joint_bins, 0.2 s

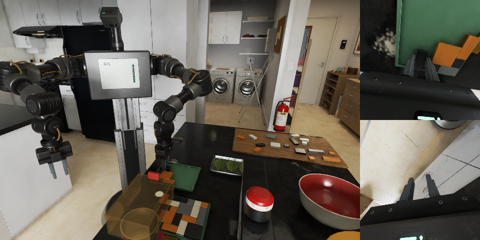R joints 93 23 -112 79 -70 6 120, 589 -225 1012, 0 0 -100, -45 90 0, 30. L joints 84 25 -112 93 -66 -7 39, 510 202 932, 0 0 -100, 88 -48 0, 25. Torso joints 881. Base. Camera 1329 118 1496, -92 18 -36, 19 98 0

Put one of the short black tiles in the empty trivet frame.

128 128 128 128 128 128 128 69 128 128 128 127 128 128 128 92 128 128 128 128
